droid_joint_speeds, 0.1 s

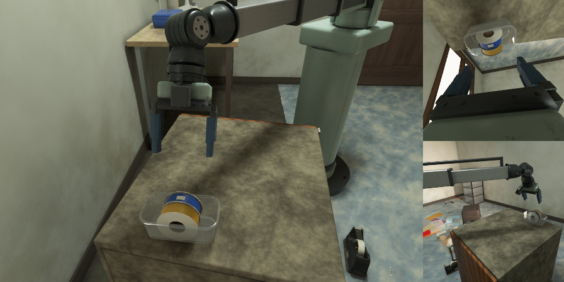R joints 81 91 258 258 16 -68 -36, 275 -1081 184, 31 -35 -88, 74 67 0, 94. Camera 640 -1311 484, -64 53 -55, 64 76 -2

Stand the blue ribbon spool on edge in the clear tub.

[0.01, 0.02, -0.008, -0.008, 0.00, -0.02, 0.00, 0.00]
